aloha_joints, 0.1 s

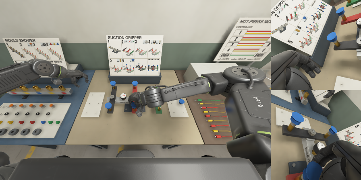R joints 86 34 -106 131 40 -60 67, 383 7 169, 1 1 -100, 71 71 1, 24, tips 13 20 104, 20 57 105, 5 57 105, -9 36 47, -18 35 43. L joints 104 77 -113 104 102 -44 -20, 507 331 221, 0 0 -100, -77 64 0, 40, tips 13 -13 105, 20 -66 106, 5 -66 106, -8 -33 56, -18 -33 50. Torso joints 798. Base. Head 0 52. Camera 129 1 641, 61 0 -79, 0 -100 0
[1.814, 1.335, -1.978, 1.807, 1.789, -0.766, -0.342, 0.50, 0.013, -0.013, 0.105, 0.020, -0.066, 0.106, 0.005, -0.066, 0.106, -0.008, -0.033, 0.056, -0.018, -0.033, 0.050, 1.493, 0.591, -1.850, 2.292, 0.693, -1.044, 1.174, 0.30, 0.013, 0.020, 0.104, 0.020, 0.057, 0.105, 0.005, 0.057, 0.105, -0.009, 0.036, 0.047, -0.018, 0.035, 0.043, 0.798, 0.000, 0.000, 0.000, -0.002, 0.909]

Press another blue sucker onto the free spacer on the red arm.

[1.814, 1.335, -1.978, 1.808, 1.789, -0.766, -0.342, 0.50, 0.013, -0.012, 0.104, 0.020, -0.066, 0.106, 0.005, -0.066, 0.106, -0.008, -0.034, 0.055, -0.017, -0.033, 0.049, 1.475, 0.590, -1.858, 2.284, 0.670, -1.038, 1.176, 0.11, 0.014, 0.034, 0.101, 0.019, 0.048, 0.103, 0.005, 0.049, 0.102, -0.009, 0.035, 0.047, -0.018, 0.035, 0.043, 0.798, 0.000, 0.000, 0.000, 0.001, 0.907]
